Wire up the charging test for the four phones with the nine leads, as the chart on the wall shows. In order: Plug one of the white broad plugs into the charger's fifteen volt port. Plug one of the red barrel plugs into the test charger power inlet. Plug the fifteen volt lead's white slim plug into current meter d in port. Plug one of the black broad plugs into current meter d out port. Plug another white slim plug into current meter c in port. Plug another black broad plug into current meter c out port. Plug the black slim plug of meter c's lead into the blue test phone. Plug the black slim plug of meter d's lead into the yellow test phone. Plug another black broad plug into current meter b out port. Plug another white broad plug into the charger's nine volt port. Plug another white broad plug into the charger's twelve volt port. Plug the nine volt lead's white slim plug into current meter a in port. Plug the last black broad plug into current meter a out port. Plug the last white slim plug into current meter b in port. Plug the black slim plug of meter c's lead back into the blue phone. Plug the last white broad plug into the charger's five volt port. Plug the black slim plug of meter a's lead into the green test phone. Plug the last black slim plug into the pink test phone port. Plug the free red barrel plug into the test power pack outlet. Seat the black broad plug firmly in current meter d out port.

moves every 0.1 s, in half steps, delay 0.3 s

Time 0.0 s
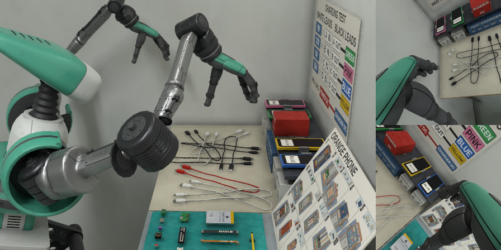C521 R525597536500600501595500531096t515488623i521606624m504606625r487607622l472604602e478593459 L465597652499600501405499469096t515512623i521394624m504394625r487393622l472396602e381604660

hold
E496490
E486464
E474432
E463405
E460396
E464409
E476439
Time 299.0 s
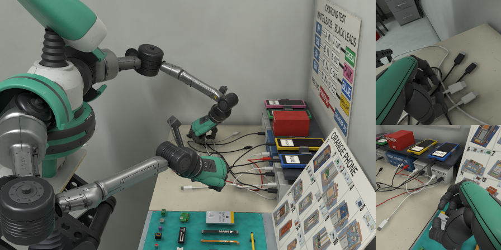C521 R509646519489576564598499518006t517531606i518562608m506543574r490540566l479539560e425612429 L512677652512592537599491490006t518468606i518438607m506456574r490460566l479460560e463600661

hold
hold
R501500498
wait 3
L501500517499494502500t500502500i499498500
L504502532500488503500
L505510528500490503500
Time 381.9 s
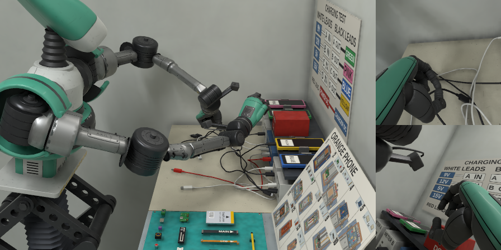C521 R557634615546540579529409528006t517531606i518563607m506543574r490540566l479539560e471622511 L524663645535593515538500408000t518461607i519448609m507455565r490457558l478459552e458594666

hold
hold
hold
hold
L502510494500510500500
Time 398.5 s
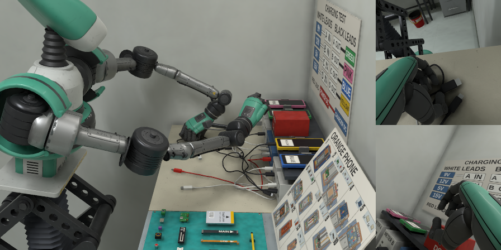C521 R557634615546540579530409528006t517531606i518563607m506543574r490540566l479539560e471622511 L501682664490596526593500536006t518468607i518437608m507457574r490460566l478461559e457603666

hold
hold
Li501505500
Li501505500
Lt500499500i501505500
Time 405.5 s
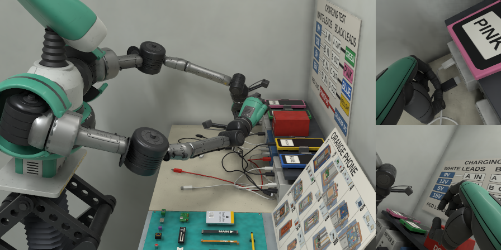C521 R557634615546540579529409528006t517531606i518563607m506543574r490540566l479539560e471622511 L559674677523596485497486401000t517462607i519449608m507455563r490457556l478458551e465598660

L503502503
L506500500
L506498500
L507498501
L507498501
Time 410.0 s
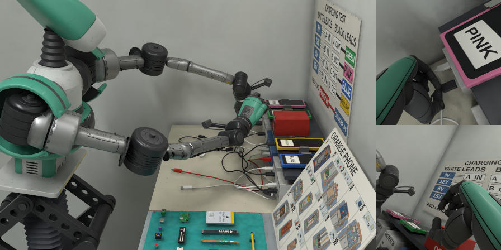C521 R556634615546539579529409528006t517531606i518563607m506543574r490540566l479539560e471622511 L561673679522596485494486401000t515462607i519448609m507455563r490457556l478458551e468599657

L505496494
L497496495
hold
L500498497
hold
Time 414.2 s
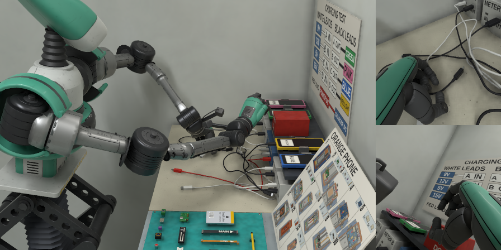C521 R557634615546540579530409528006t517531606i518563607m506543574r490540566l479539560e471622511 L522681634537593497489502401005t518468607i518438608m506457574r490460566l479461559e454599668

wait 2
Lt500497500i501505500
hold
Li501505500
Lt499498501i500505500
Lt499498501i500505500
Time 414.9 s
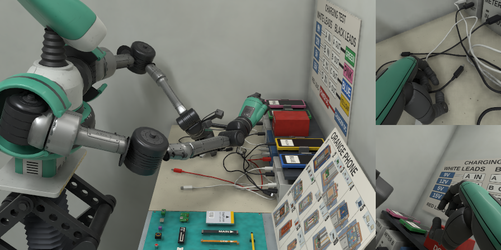C521 R557634615546540579529409528006t517531606i518563607m506543574r490540566l479539560e471622511 L521682634537593497489502401004t518467606i518439608m506457574r490460566l479461559e455599668

Li500505500
Lt500497500i501505499
Lt499497500i501505499
Lt499497500i501505498
Lt499496500
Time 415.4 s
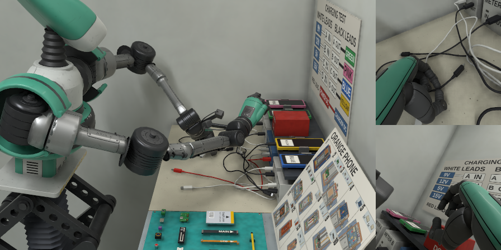C521 R557634615546540579529409528006t517531606i518563607m506543574r490540566l479539560e471622511 L521682634537593497489502401000t518464606i519446608m506457574r490460566l479461559e455599668

Lt499498499i500503498
Lt500495497i501505496m500500498r500500498l500500498
Lt500493496i502508495m500500497r500500497
Lt500492496i502508495m500500497l501500497
Lm500500497r500500497
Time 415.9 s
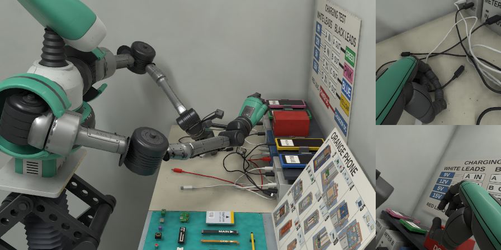C521 R557634615546540579529409528006t517531606i518563607m506543574r490540566l479539560e471622511 L521682634537593497489502401000t518463607i519448608m506457574r490460566l479461559e455599668

Lm500500497r500500497l501499497
Lm500500497
Lm500500497r500500497l500500498
Lm500500497l500500498
Lm500500497r500499497l500500498
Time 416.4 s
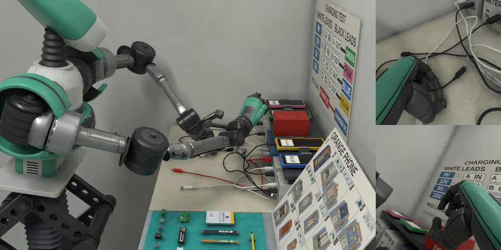C521 R557634615546540579529409528006t517531606i518563607m506543574r490540566l479539560e471622511 L521682634537593497489502401000t519462606i519450607m506456569r490460561l479460555e455599668

Lm500500497l500499498
L497486500r500499498
L493462505m500499498r500499498l500499499
L490442512t500494497l500499499
L486442517t500496499i501504498r499499499
L487458515t500497499r499499500
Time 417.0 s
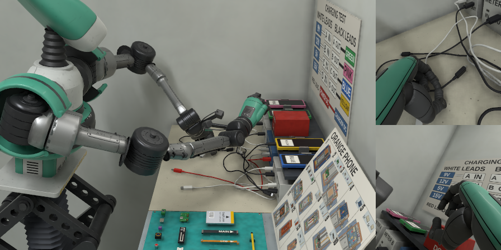C521 R557634615546540579530409528006t517531606i518563607m506543574r490540566l479539560e471622511 L521681634537593497489502401000t519462606i519450607m506456564r490459558l479460552e454599668

Lt500496498
L500496500t499497498i500504498m500500501
Lr500500501l501500501
hold
Lm500500501
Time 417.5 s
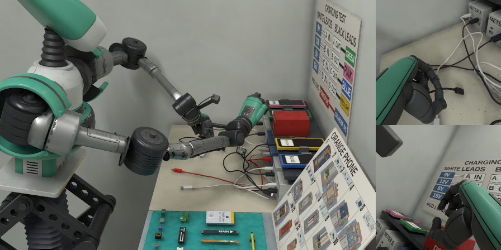C521 R557634615546540579529409528006t517531606i518563607m506543574r490540566l479539560e471622511 L518670637537593497489502401000t519462606i520450608m506455563r490458556l478459551e447596673

hold
Lm500500501
hold
L495490512500498500500
L487472534500496500500
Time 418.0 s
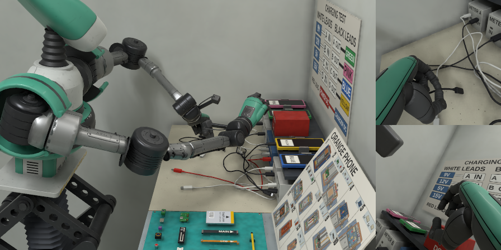C521 R557634615546540579529409528006t517531606i518563607m506543574r490540566l479539560e471622511 L519670637537593498489502401000t518463606i519450608m506456564r490458558l479459552e447596673

L487462555500492500500
L493468570500490500500
L501480579500488500500
L509492584500484500500
L515498587500482500500
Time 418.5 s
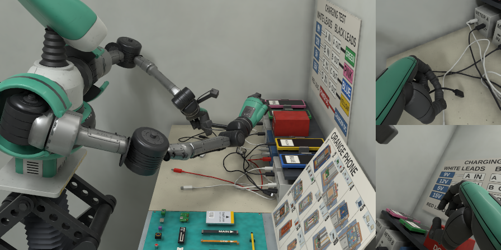C521 R557634615546540579530409528006t517531606i518563607m506543574r490540566l479539560e471622511 L517665643537593499492502400000t518463606i519450608m506456565r490458558l479459552e441596676

L515500587500484500500
L516506580501486498500
L517518570501488498500t500495498i501505497
L514528554501492498500m500500499
L507536541500494500500t500494497i501506496r500499499l500500499
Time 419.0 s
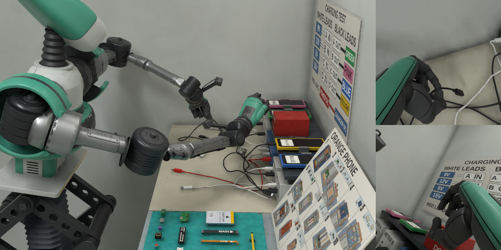C521 R557634615546540579530409528006t517531606i518563607m506543574r490540566l479539560e471622511 L520663666537593503506501400000t518463606i519450608m506456565r490458558l479459552e432596678

L498540527500496500500t500493497i501507496
L485540514t500492496i502507495m500499499
L479536506t500493497i501507496r500500499
L476532500t500496498i499504497
L477528499i501504498
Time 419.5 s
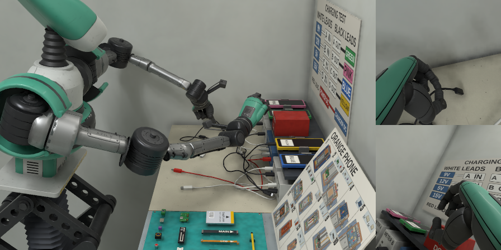C521 R557634615546540579530409528006t517531606i518563607m506543574r490540566l479539560e471622511 L522671680537593506513501401000t518462606i520450608m507456564r490457557l478459551e433597678

L477528499m500501501r500500501l500500501
L482520500
L490508499m500501502
Lt500496498
hold
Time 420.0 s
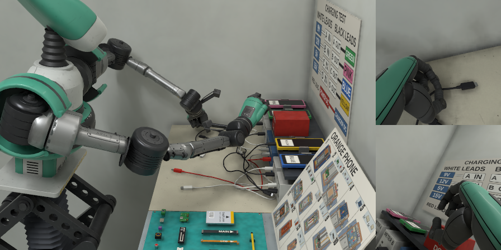C521 R557634615546540579530409528006t517531606i518563607m506543574r490540566l479539560e471622511 L517680680537593506513502401000t518462606i520450608m507455563r490457556l478459551e431598678

L500500500
Lt499497499i500502498m500500501r500501501l501501501
Lt499502500i499495500m500501504r500502503l500500502
Lt499507501i498488500m500501507r500503505l500501504
Lt499509500i498486500m500500504r500501506l501503505
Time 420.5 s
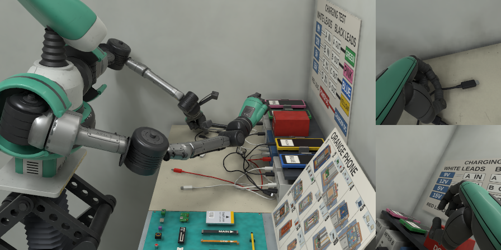C521 R557634615546540579529409528006t517531606i518563607m506543574r490540566l479539560e471622511 L515681680537593506513502401000t518462606i520450608m507456565r490457557l478459552e431598679

Lt500508500i499489500m500500502l501502505
Lt500504500m500500502r500499503
Li500499500m500500504r500500502
Ll500500501
hold
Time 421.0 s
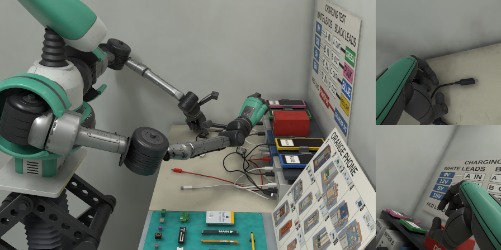C521 R557634615546540579530409528006t517531606i518563607m506543574r490540566l479539560e471622511 L515681680537593506513502401009t517470606i518436608m507456571r490460564l479461558e431598679

hold
L498482496500504500500
L498450487500514500500
L496432473500530500500
L496432455497552500500
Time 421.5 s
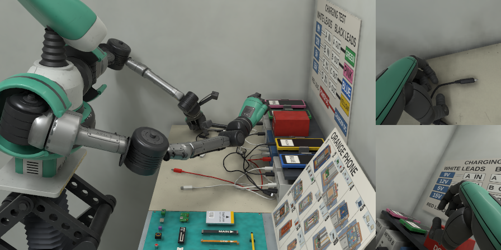C521 R557634615546540579530409528006t517531606i518563607m506543574r490540566l479539560e471622511 L515681680537593506513501401011t517471607i518435608m507457574r490460566l478461559e431598679

L497450442494566500500
L497474439496572502500
L498494438496572502500
L501500438496572502500e460502500
L501502438495572503500
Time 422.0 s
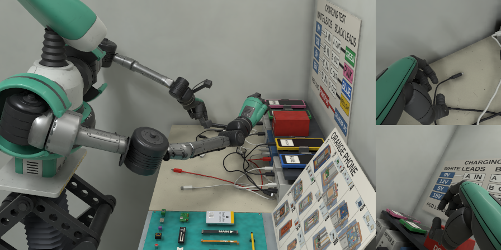C521 R557634615546539579529409528006t517531606i518563607m506543574r490540566l479539560e471622511 L515666671536593492478500402011t517471607i518435608m507457574r490460566l478461559e417596681

L499500436495572503500
L499502436496572505500
L501502435497572503500
L502512433497572503500
L502532436496570505500
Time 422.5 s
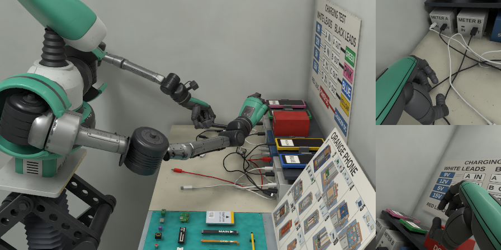C521 R557634615546540579529409528006t517531606i518563607m506543574r490540566l479539560e471622511 L514666653520593469423496437011t517471607i518435608m507457574r490460566l478461559e408596681

L503546442496562505500
L502550454497548503500
L501538472499530502500
L499518486500514500500
L498504496
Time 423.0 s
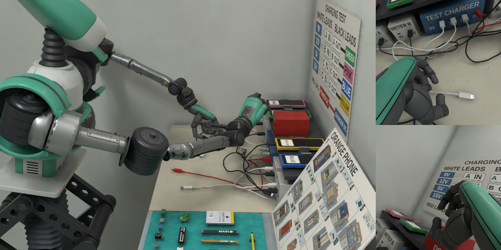C521 R557634615546540579530409528006t517531606i518563607m506543574r490540566l479539560e471622511 L513671636495593463400492495011t517471607i518435608m507457574r490460566l478461559e417595681

hold
hold
L498510493509512489500t500498499i500502499m500500499
L498518487518524482500t500496498i500504498m500500497r500500498l501499498
L496520489515520486500t500498500i500501500m499500500r500500501l501500500
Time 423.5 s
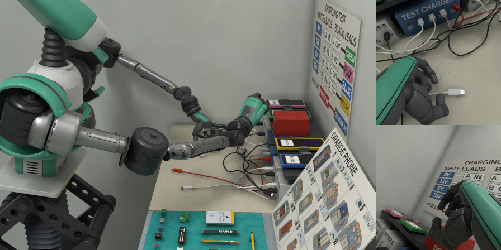C521 R557634615546540579529409528006t517531606i518563607m506543574r490540566l479539560e471622511 L513676632489593464401492509011t517471607i518435608m507457574r490460566l478461559e422596680

L498518496t500500501r500500501
L500516500m500500502r500500501l500500501
L500512500t500501500
hold
hold
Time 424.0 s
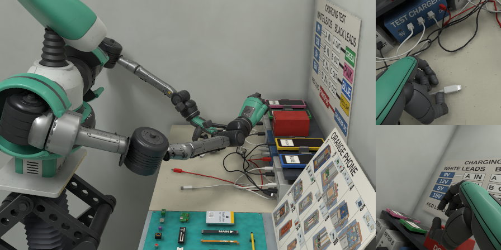C521 R557634615546540579529409528006t517531606i518563607m506543574r490540566l479539560e471622511 L513680631494596473402499520007t517469606i518437607m506457574r490460566l479461559e423597680

L497502500500500500500t500498500i500502500
Lt500495500i500504500
hold
Li501504500
L500502500i501504500
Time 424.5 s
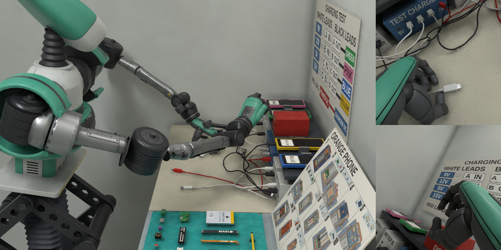C521 R557634615546540579529409528006t517531606i518563607m506543574r490540566l479539560e471622511 L513682631494596473402500520007t518469606i518437607m506457574r490460566l479461559e424597680

Li501504501
Lt500499501i500504501
Lt500498500i500504500
Lt500497500i500505500
Lt500497500i501505500
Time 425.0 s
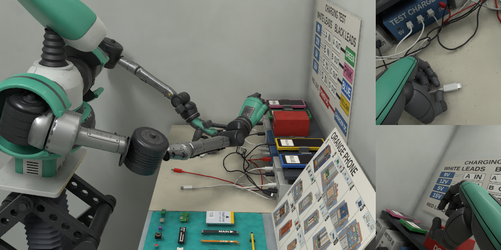C521 R557634615546540579529409528006t517531606i518563607m506543574r490540566l479539560e471622511 L513682631494596473402500520000t518465606i519443608m506457574r490460566l479461559e424597680

Li500503500
Lt500497498i501504498m500500499
Lt501488493i502511492m500500497r500500497l500500498
Lt502481488i504517487
Lt503480487i504518486m500500497r500500497l501500497
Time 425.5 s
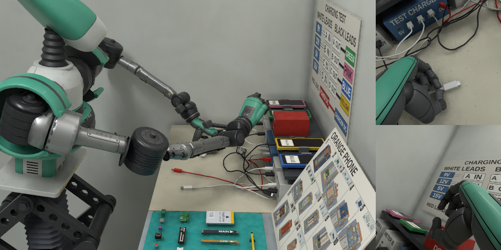C521 R557634615546540579529409528006t517531606i518563607m506543574r490540566l479539560e471622511 L513682631494596473402500520000t518463606i519447608m506457574r490460566l479461559e424597680

L498502499m500500497r500500497
Lm500500497r500500497l501499498
Lt502482489i504517488m500500497r500500497l501500498
Lt502481487i504518486m500500497r500500497l500500498
Lt503481487m500500497l500500498
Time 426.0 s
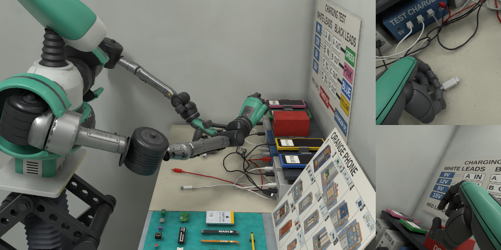C521 R557634615546540579529409528006t517531606i518563607m506543574r490540566l479539560e471622511 L513682631494596473402500520000t518462606i519448607m507456570r490460562l479461556e424597680

Lt503480487m500500497r500499497l500500498
Lm500500497l500499498
L496494499
L493486499
L494480500t503482488i504518487m500499499r499499499l500499499
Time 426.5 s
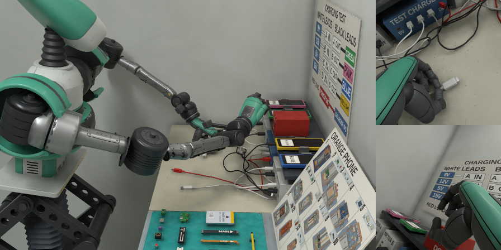C521 R557634615546540579529409528006t517531606i518563607m506543574r490540566l479539560e471622511 L513682631494596473402500520000t518462606i519448608m507456565r490459558l479460553e424597680

L494482500t502486492i503514491m500499498r499499498
L496488499t501490495i502510494l500499499
Lm500499499r500499499l500499499
Lr500498499
hold
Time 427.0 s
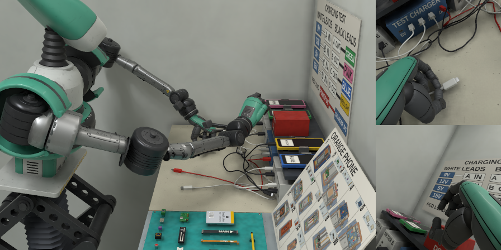C521 R557634615546540579529409528006t517531606i518563607m506543574r490540566l479539560e471622511 L511678631494596473402500520000t518462606i519448608m507455563r490458556l478459551e421596680

L500492500
L502464504500496500500
L508436509500486500500
L525434524497464500500
L538450538497442500500t501489494i502511493r500500501e492502501
Re500500500 L548472546497430500500t502487492i503513491m500500501e506508500
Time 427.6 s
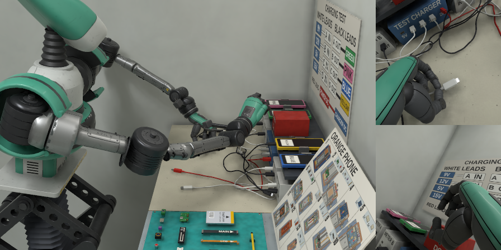C521 R557634615546540579530409528006t517531606i518563607m506543574r490540566l479539560e471622511 L511675631494596473402500519000t518462607i519448608m507455562r490457555l478458550e420596681

L551490549498426499500t502485491i503515490
L552496547498426496500t502483489i503516488
L546506547498426499500t503481487i504518486
L549502544498426499500t503479485i504519484
L549502544500426497500
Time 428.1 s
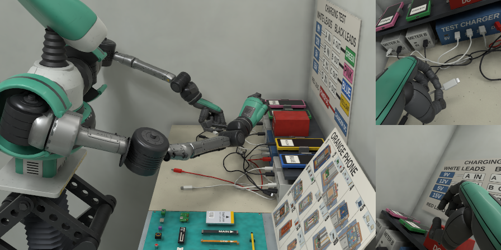C521 R557634615546539579529409528006t517531606i518563607m506543574r490540566l479539560e471622511 L522664641509595471405500469000t518462607i519448608m507455563r490457556l478458550e419596681

L550502543500426497500
L553504543500426497500
L560516541501426498500
L568528537501430498500e609512446
L564534526501448498500
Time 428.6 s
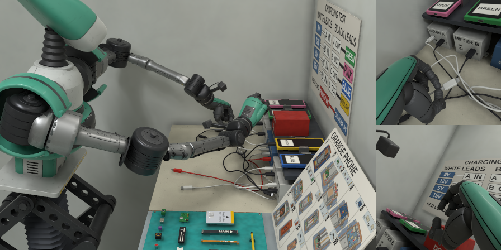C521 R557634615546540579530409528006t517531606i518563607m506543574r490540566l479539560e471622511 L536664654527594481445499416000t518462607i519448608m507455563r490457556l478458550e435597678

L551532514501466498500
L526522506500482500500
hold
Lt503481487i504518486
Lt502485491i503515490m500500499r500500499
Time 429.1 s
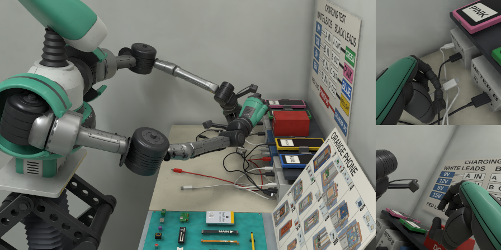C521 R557634615546540579530409528006t517531606i518563607m506543574r490540566l479539560e471622511 L552671663535594498495499400000t518462607i519448608m507455563r490457556l478458550e458600666

L501502498t501489494i502511493
L508504497492502506500i502510493
L512504495484504513500
L515504495481504513500
L515504495485502511500
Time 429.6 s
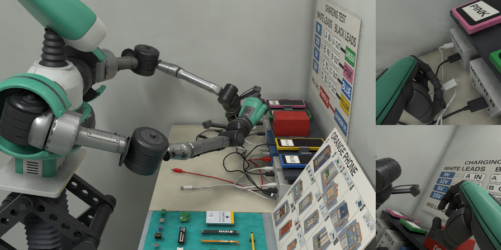C521 R557634615546540579529409528006t517531606i518563607m506543574r490540566l479539560e471622511 L553672663535594499498499400000t517462607i519448608m507455562r490457555l478458550e459601664

L515502495489502507500
L513500498493502505500
L507500498495502503500
hold
L500498500
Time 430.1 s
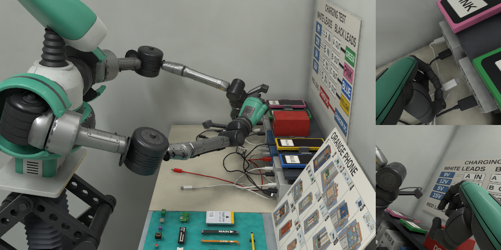C521 R557634615546540579530409528006t517531606i518563607m506543574r490540566l479539560e471622511 L557674661525596485496486401000t517462607i519448608m507455562r490457555l478458550e463602661

L500498500
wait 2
L500500503
hold
L503498503
L504498501
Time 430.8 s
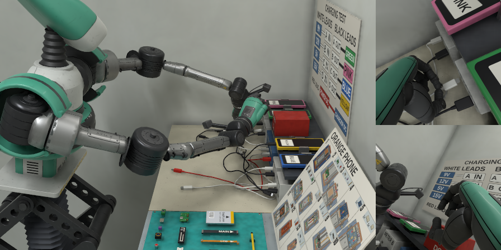C521 R557634615546540579530409528006t517531606i518563607m506543574r490540566l479539560e471622511 L558674661524596483496484401000t517462607i519448608m507455562r490457555l478458550e464602660

L506498500
L506500500
L506498500
L507498501
L508496499t502487493i502512492m500500501
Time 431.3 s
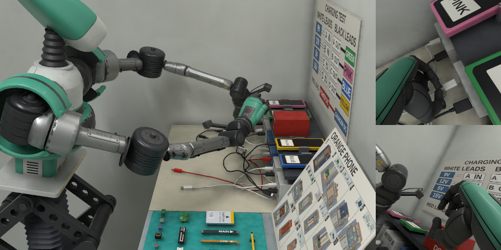C521 R557634615546540579530409528006t517531606i518563607m506543574r490540566l479539560e471622511 L559674662524596483496483401000t517462607i519448608m507455562r490457555l478458550e465602660

L508496499500502500500t502485491i502514490
L508496499t503483489i503516488
Lt504481488i504517487
Lt504479486i504519485
Lt504479485i504520484
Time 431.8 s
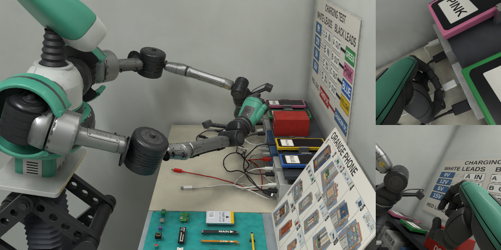C521 R557634615546540579529409528006t517531606i518563607m506543574r490540566l479539560e471622511 L560673662523596483495484401000t517462607i520448609m507455563r490457555l478458550e466602659

L506496500i505520484
L506492500496502499500
L506488500490504499500
L508488499492502501500
L514492499
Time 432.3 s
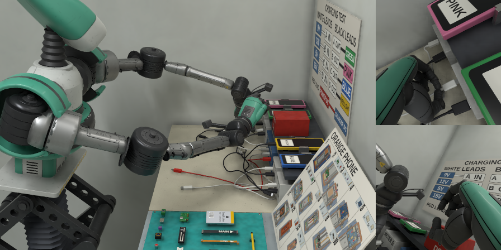C521 R557634615546540579529409528006t517531606i518563607m506543574r490540566l479539560e471622511 L560673662523596482495483402000t516462607i519448609m507455563r490457555l478458550e466602659

L517496496498502499500
L517498496
L517498496
L518496494
hold
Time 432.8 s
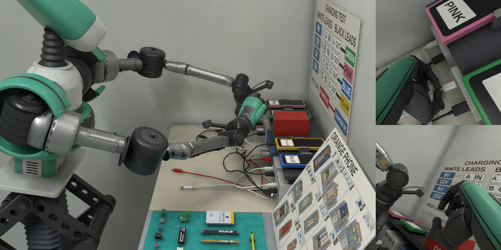C521 R556634615546539579529409528006t517531606i518563607m506543574r490540566l479539560e471622511 L561672662522595478493479403000t515462607i519448609m507455563r490457555l478458550e466602659

L510498495
L501496498
L494498498
L494498498
Lt506480486i505519485
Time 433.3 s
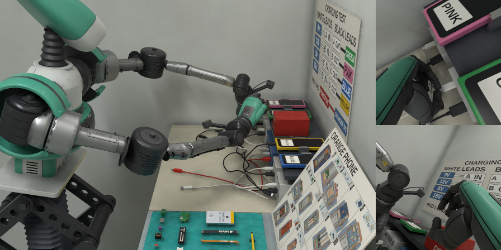C521 R557634615546540579529409528006t517531606i518563607m506543574r490540566l479539560e471622511 L562672662522595478493479403000t514462607i519448609m507455563r490457555l478458550e466602658

L496496499t506479485i505519484
Lt506478485i505520484
R498496496 Lr500500501
R495490475 L497498500t504484490i503513489m500500502r500501502l501501502
R493484447503498500500 Lt503496497i501500496m500501504r500502506l501501503
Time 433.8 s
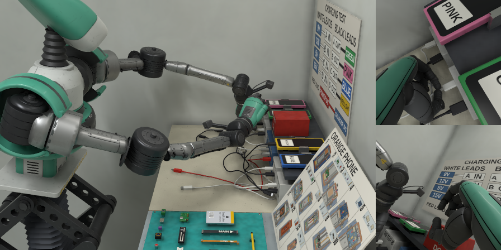C521 R557634615546540579530409528006t517531606i518563607m506543574r490540566l479539560e471622511 L561672662523595477493479403000t516462607i519448609m507455563r490457555l478458550e466602659

R492482420504496498500 Lt502506499i499491499m499501509r500502508l501502507
R491484403505494497500 L494494500t501507500i498489500m499500506r500502507l500502505
R492492396508494497500 L479474503t500509501i498489501m500500506r500501505l500501503
R493502394508494497500 L462456499t500504500i499496500m500500502r500500502l500500502
R495514398508492497500 L451450474498498499500m500500502r500500502
